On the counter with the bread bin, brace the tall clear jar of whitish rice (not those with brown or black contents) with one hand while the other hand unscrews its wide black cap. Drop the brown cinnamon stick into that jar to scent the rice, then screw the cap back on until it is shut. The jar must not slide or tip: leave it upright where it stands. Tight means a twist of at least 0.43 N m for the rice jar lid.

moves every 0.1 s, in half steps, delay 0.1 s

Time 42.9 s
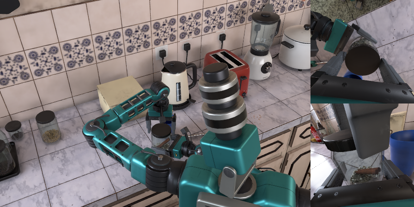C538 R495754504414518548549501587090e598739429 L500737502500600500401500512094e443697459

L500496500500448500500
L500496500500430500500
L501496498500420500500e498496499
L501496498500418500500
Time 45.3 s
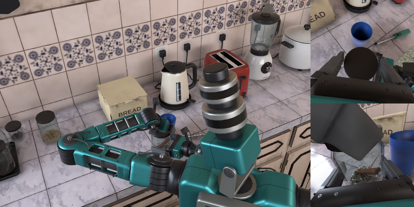C538 R495754504414518549549500587090e598739429 L501736504522579557593500463094e427689433

L499500497500500500460
L501500498498500499490
L501500498498500499490
L503498499500502500490
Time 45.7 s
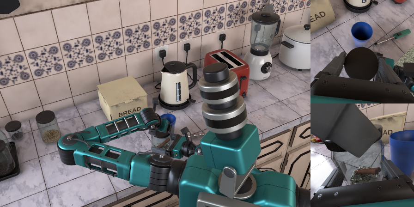C538 R495754504414518548549500587090e598739429 L501736504522579557593500464086e427689433

hold
L501500498
hold
hold
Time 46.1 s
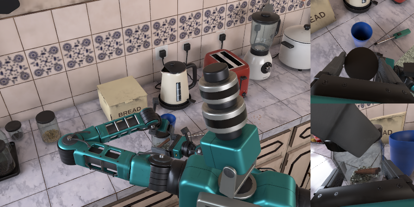C538 R495754504414517549550500587090e598739429 L501736504522579557593500463086e427689433

hold
hold
hold
hold
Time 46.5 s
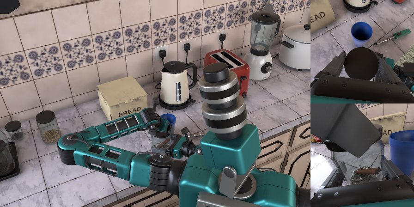C538 R495754504414517549550500587090e598739429 L501736504522579557593500463086e427689433

R500498500500500500510
hold
hold
hold
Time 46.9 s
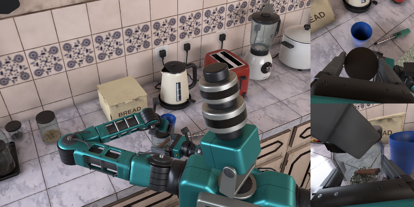C538 R495754505415517549550500587094e598739429 L501736504523579557593500463086e427689433

R500502500
R504502497
R510502494
R523500490
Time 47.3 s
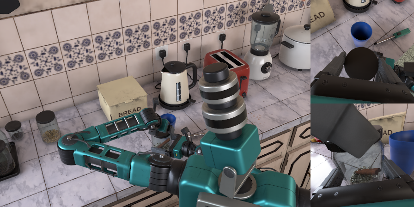C538 R496754504414517549550500587094e598739429 L501736504523579557593500463086e427689433

R533500481
R543498475 L500496500
R546494472 L498490499
R553488467 L490484502500496500500
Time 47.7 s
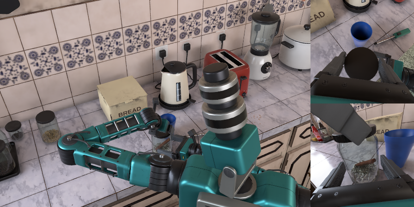C538 R504754500415517549550500587094e607740428 L501736504523579556593500463086e427689433

R562482463 L479478505500494500500
R565480462 L460476511500490500500e491494477
R562478463 L441480519502484501500e489496469
R549482471 L421488526502480501500e490492463
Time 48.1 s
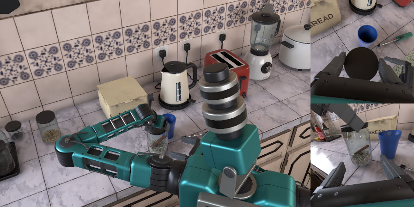C538 R518750492415517549550500587094e620747420 L495731506519580557595500468086e426688430

R530490482 L406494532500476500500
R514494491 L399500533500474500500
L397498532502474501500
R501500498 L397498532500472500500
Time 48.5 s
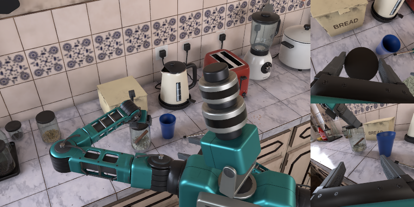C538 R523748489415517549550500587094e627748416 L477731512510579560599500484086e424686423

L399498533500472500500
L399498533501474503500
L399496533502474501500
L401496534500474500500
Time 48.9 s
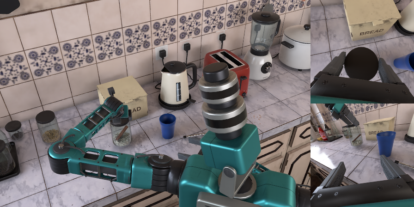C538 R523748488414517549550500587094e627748416 L451731521496579561600500507086e424685420

L403498535500474500500
L404498540500474500500
L406496546502472501500
L410496550502472501500
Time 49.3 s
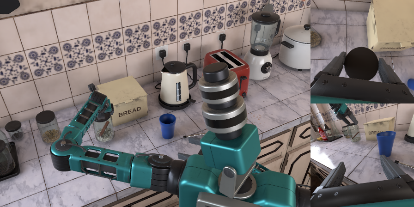C538 R523748488415517549550500587094e627748416 L429731529484580558596499527086e424686424

L415496555501474503500
L417496560501474503500
L418498561502474501500
L428500555500478500500
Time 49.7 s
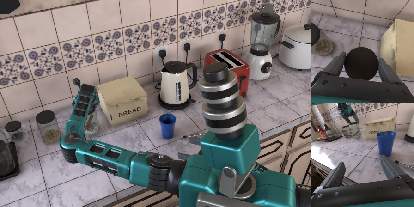C538 R523748488415517549550500587094e627748416 L410731542472579554589500546086e428691436

L440502545500482500500
L461508531502486501500
L477512517502490501500
L491512509
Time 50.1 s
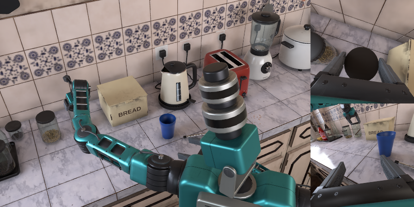C538 R523748488415517549550500587094e627748416 L398733550466580550582500557086e437696451

L498512504
L502510501
L503506499
hold
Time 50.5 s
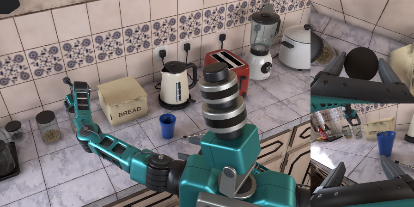C538 R523748488414517549550500587094e627748416 L397736551465579550582500558086e438697454

hold
hold
hold
L500504500500500500510
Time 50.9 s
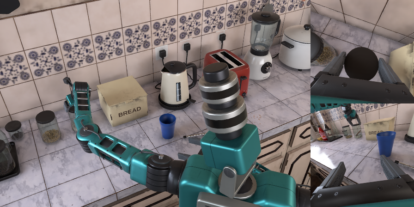C538 R523748488414517549550500587094e627748416 L397736551465579550582500558086e438697453

hold
hold
hold
L501498498
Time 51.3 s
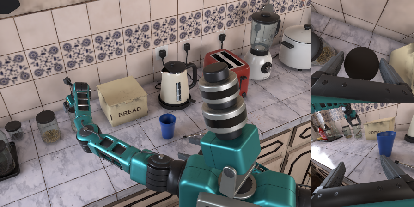C538 R523748488414517549550500587094e627748416 L397736551465579550582500557094e438697453

L503492495
L507484490
L514472482
L518462474
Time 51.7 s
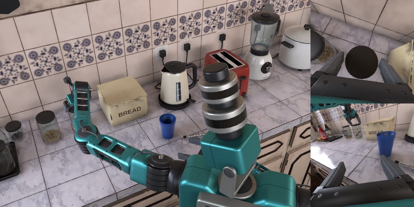C538 R523748488414517549550500587094e627748416 L399734549465579550582500557094e437696451

L526454464
L530448455
L534448452
L532454456
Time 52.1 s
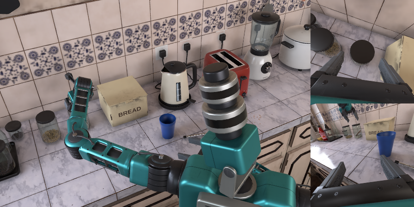C538 R523748488414517549550500587094e627748416 L403725542464579550582500558094e431692442

L524466467
L513480480
L506492492
hold
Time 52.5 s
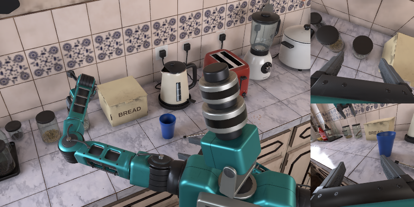C538 R524748488414517549550500587094e627748416 L409717534464579550582500558094e428689435

hold
hold
hold
hold
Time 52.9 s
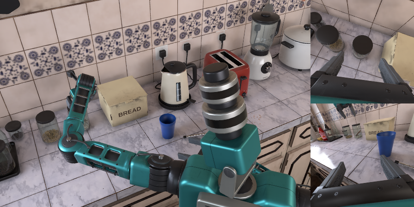C538 R524748488414517549550500587094e627748416 L409717534465579550582500558094e428689435

hold
hold
hold
hold
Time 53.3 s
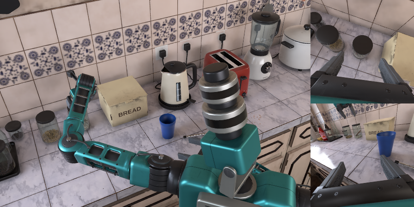C538 R523748488414517549550500587094e627748416 L409717534465579550582500558094e428689435

done
